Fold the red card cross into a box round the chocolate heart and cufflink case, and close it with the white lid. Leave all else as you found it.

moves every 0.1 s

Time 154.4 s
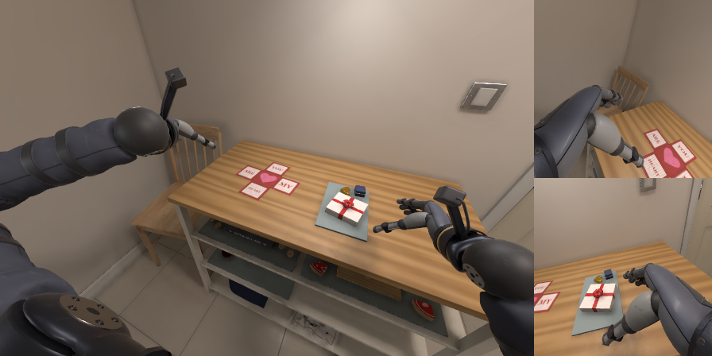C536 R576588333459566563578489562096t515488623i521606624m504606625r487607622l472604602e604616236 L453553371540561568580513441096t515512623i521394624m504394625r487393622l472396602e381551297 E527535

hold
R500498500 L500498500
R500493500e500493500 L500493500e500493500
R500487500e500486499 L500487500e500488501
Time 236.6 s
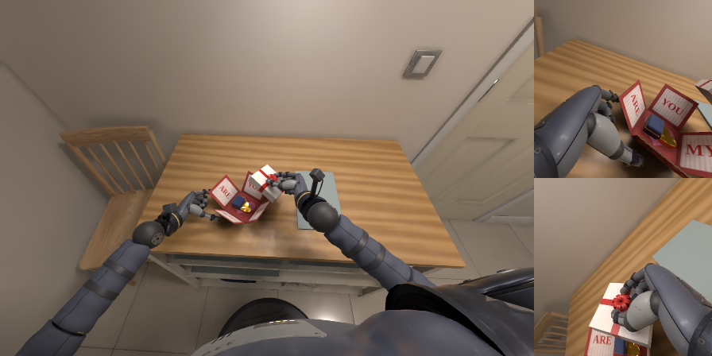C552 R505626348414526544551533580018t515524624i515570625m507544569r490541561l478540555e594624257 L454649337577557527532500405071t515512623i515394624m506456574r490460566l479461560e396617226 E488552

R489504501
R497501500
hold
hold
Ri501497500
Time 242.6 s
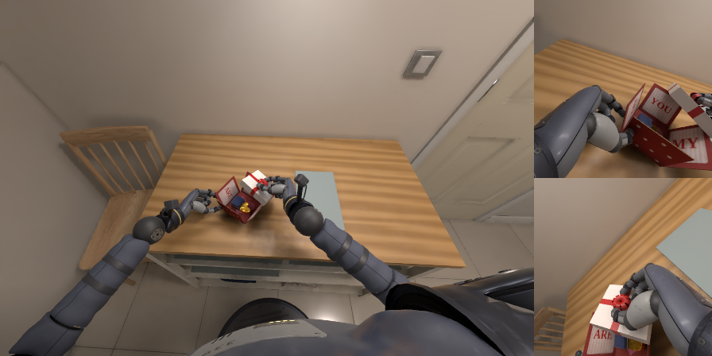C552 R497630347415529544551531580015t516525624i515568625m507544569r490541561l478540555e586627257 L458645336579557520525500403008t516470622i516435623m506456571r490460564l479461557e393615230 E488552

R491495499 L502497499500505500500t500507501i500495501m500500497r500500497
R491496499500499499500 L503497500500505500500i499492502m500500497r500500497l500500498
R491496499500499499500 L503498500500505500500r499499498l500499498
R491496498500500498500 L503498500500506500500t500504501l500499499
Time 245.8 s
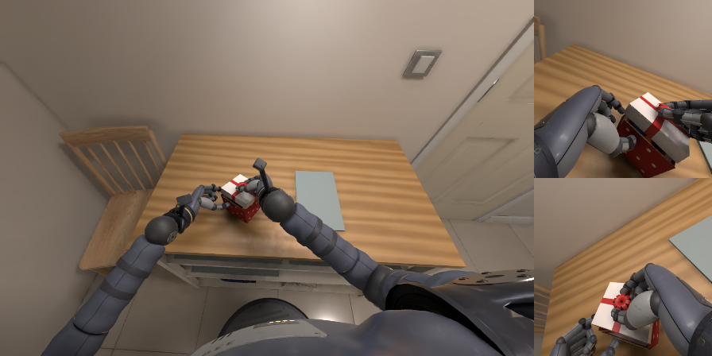C552 R481629344421553530551530580015t516526625i515568625m507544569r490541561l478540555e569629270 L464640338575557532540500408027t515483624i515425625m506457574r490459566l479461560e403623228 E488552

hold
hold
Rt499503499
Lt501498499
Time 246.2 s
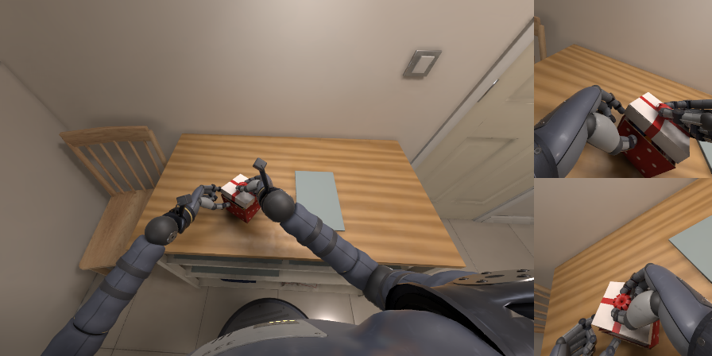C552 R481629344421553530551530580015t516526625i515569625m507544569r490541561l478540555e569629270 L464640338575557532539500408027t515483625i515425625m506457574r490459566l479461560e403623228 E488552

hold
hold
Lt501498500
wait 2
R499500498501500499500t500501500i501498500 L500500501
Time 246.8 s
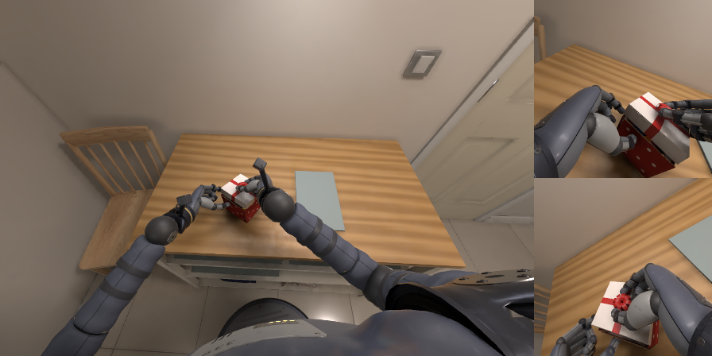C552 R481629344421553530551530580016t515526624i515569625m507544569r490541561l478540555e569629270 L464640338575557532540500408026t515482624i515425625m506457574r490459566l479461560e403623228 E488552

R498501495501500497500t500499500i500501500 L501500501
R497501494501500496500t500498500i500502500 L501500501
R497501495502499495500t500497500i500502500 Lt501498500
R498501497502499495500t500496500i500502500
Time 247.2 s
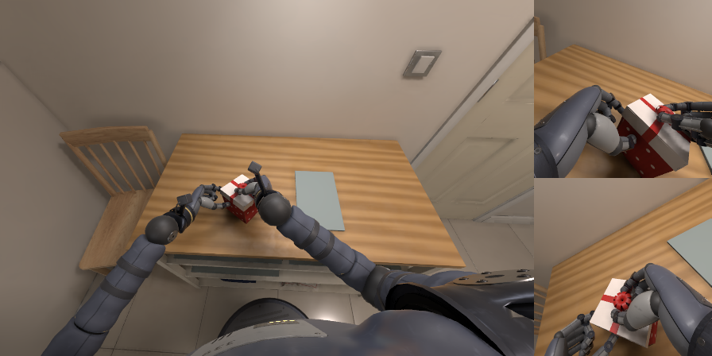C552 R480630342424557532553525581020t515524624i515573625m507544569r490541561l478540555e568630270 L464640339575557532539500408026t515482624i515425625m506457574r490459566l479461560e404623228 E488552

R499500499501500496500
R499500499501500497500
Rt500498500i500499500 Lt500500499
Rt500499500 Lt500501500
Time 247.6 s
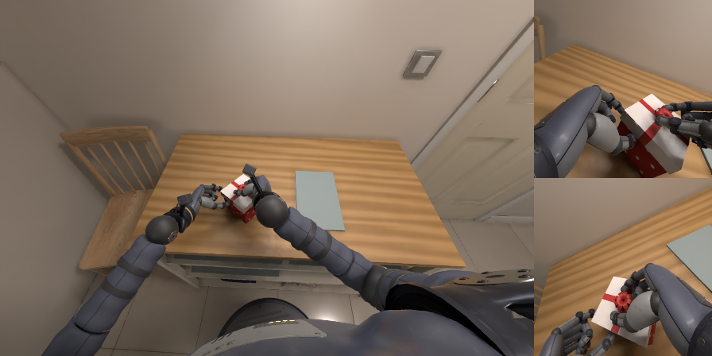C552 R480630341427560532554521582024t515520624i515574625m507544569r490541561l478540555e567630271 L464640339575557532539500408025t515481624i515425625m506457574r490459566l479461560e404623228 E488552

hold
Ri500499499
Rt500498500i500500499m500500501
R501500499502502496500t500492500i500508500m500500503r500500502l500500502 L499500498
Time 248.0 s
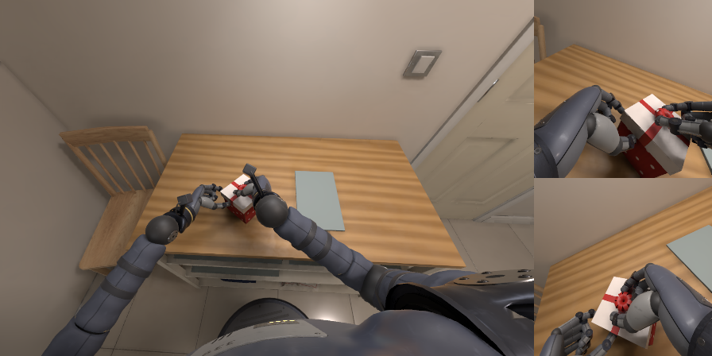C552 R480630342427560533554521581025t515519624i515574625m507544569r490541561l478540555e567630271 L464640339575557532540500408026t515482624i515425625m506457574r490459566l479461560e404623228 E488552

R501501497505505490500i500510500m500500504r500499503l501499503 L498501496
R501501496507507487500i500506501m500500504 L496502495
R500501496508507487500r500500502l500499502 L495502493
R500503497506505491500i500499500r500500502e493500502 L492502494
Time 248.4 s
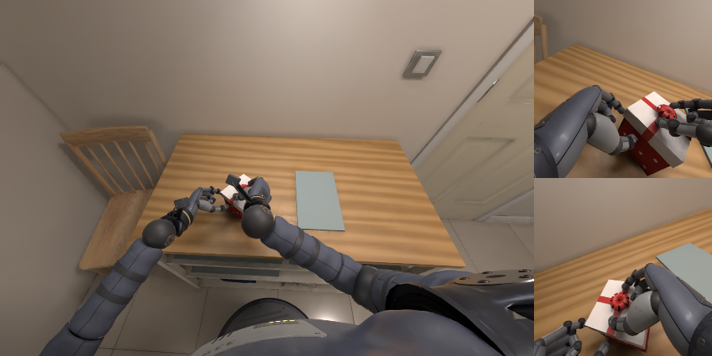C552 R481631340443568546564502577035t515512624i515582626m507544573r491540565l479539559e561630270 L462641336575557532540500408026t515482624i515425625m506457574r490459566l479461560e403622226 E488552

R500505499l500500501 L489501496
R501505500m500500501 L488500498
R501505500500500500500 L489500498
R500504500 L490500497
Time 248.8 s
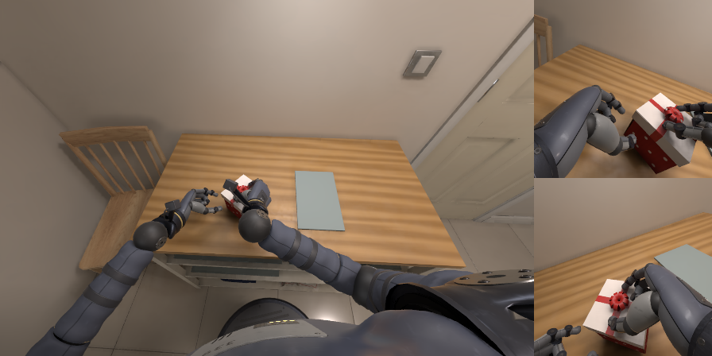C552 R481633340444568547564500576035t515512624i515581625m507544574r491540566l479539559e561630270 L458641335575557532540500408026t515482624i515425625m506457574r490459566l479461560e398619224 E488552

L490500498
R500501500 L494500499
Rt499500500
L500500500
hold
R500500500
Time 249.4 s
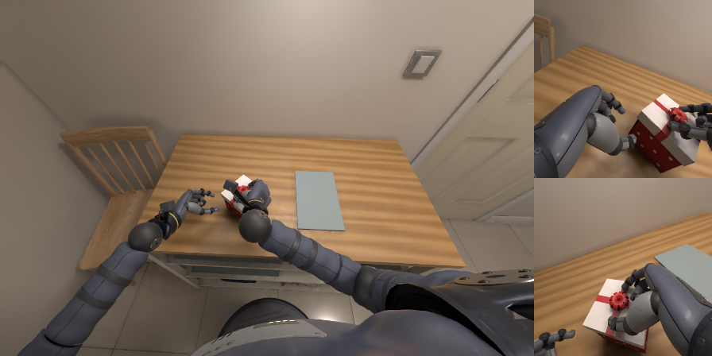C552 R481633340444568547564500577035t516512624i515581625m507544574r491540566l479539559e562630270 L455641335575557532540500408026t515482624i515425625m506457574r490459566l479461560e396618223 E488552

R500491500 L498494499499497501500
R500478500t498500500 L495487497499493502500
R509472502500498500500t499500500 L492482496498491502500
R522474504500495500500t501500500e520495510 L491480496498490503500
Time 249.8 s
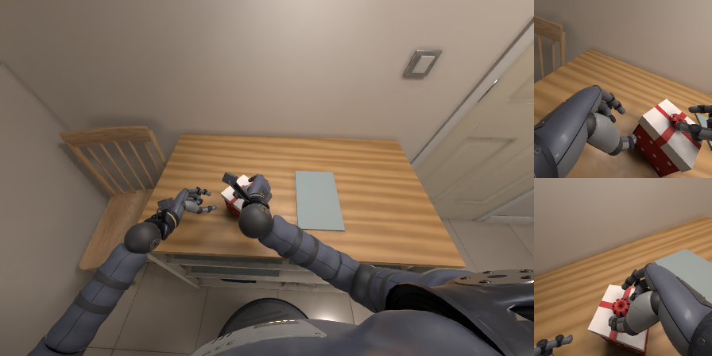C552 R483625341444568546563500577035t514512624i515581625m507544574r491540566l479539559e561630272 L453636334571560537547499412026t515482624i515425625m506457574r490459566l479461560e400620220 E488552

R535483506500492500500t501500500e540492508 L491479496498490503500
R544491508500490500500e555488502 L492479497498489503500
R546495508500490500500e560483498 L492479497498489503500
R543495507500490500500e558479496 L492480496498490503500
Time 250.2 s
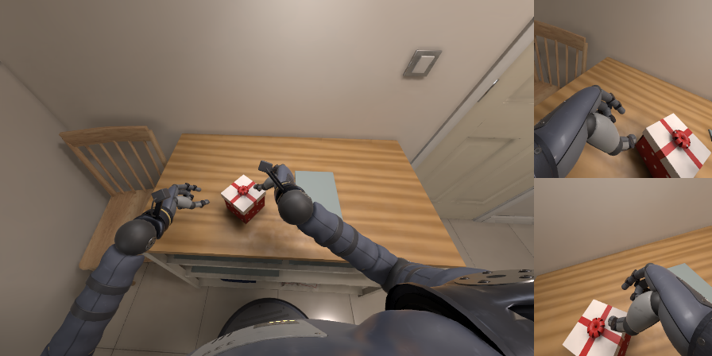C552 R500620344438568538552500585035t515512624i515581625m507544574r491540566l479539559e582625274 L448627332561564546561499421026t515482624i515425625m506457574r490459566l479461560e405623219 E488552

R537495506500491500500e552477495 L492482496498491503500
R531496505501492500500e545476495 L493484497499492503500
R526497505500494500500e537477495 L494486498499493502500
R522497504500495500500e530479495 L495488498499494502500
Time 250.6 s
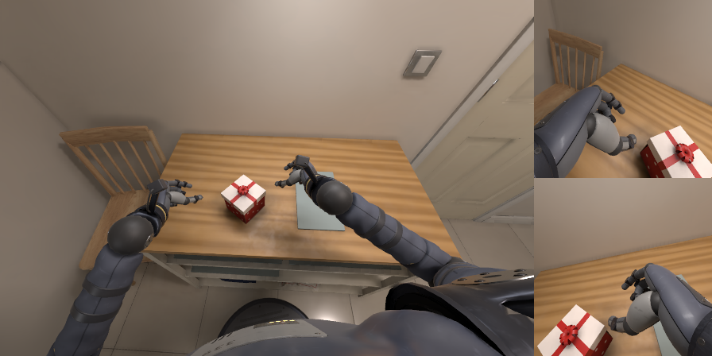C552 R513619346434568531543500591035t515512624i515581625m507544574r491540566l479539559e602614272 L445621331553567552570500428026t515482624i515425625m506457574r490459566l479461560e408625222 E488552

R514498502e519486496 L497492499499496501500
Re507495499
hold
R499501501500500500500
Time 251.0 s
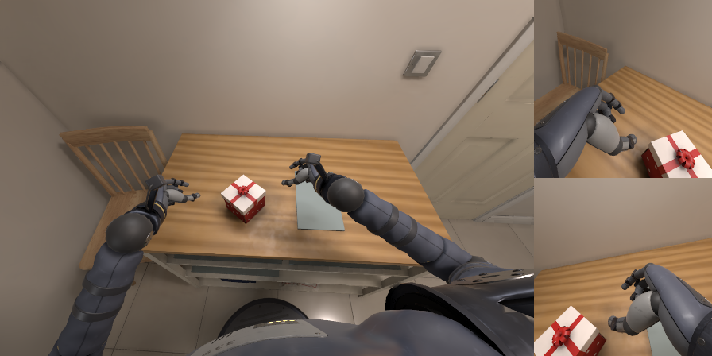C552 R518618346433568529539500592035t515512624i515581625m507544574r491540566l479539559e607611271 L444618331550568554573500432026t515482624i515425625m506457574r490459566l479461560e409626223 E488552

R500500500
hold
hold
hold
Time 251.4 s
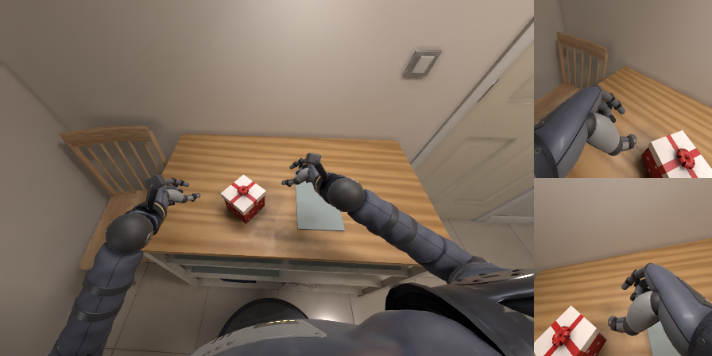C552 R518618346433568529539500592035t515512624i515581625m507544574r491540566l479539559e607611271 L444618331550568553573500432026t515482624i515425625m506457574r490459566l479461560e409626223 E488552

hold
hold
hold
hold
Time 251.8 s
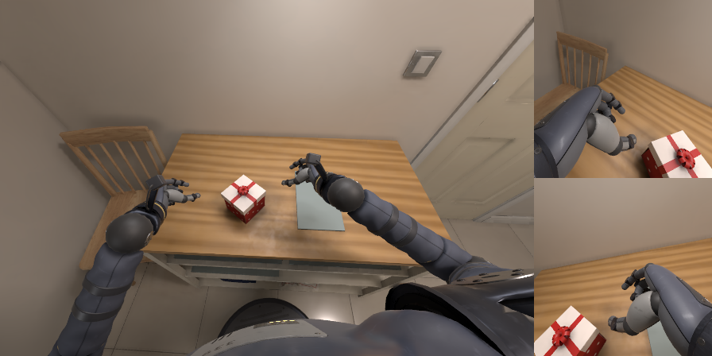C552 R518618346433568529539500592035t515512624i515581625m507544574r491540566l479539559e607611271 L444618331550568553573500432026t515482624i515425625m506457574r490459566l479461560e409626223 E488552

hold
hold
hold
hold
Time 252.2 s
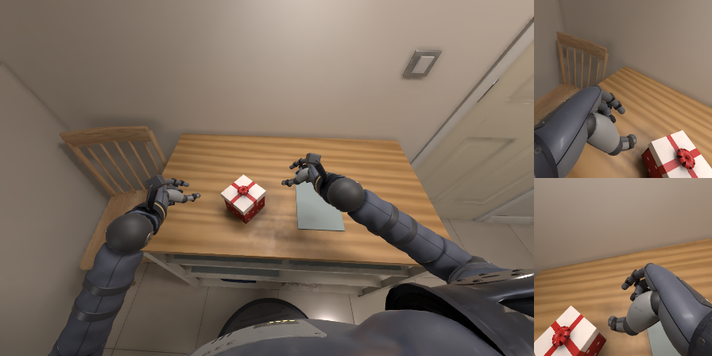C552 R518618346433568529539500592035t515512624i515581625m507544574r491540566l479539559e607611271 L444618331550568553573500432026t515482624i515425625m506457574r490459566l479461560e409626223 E488552

done
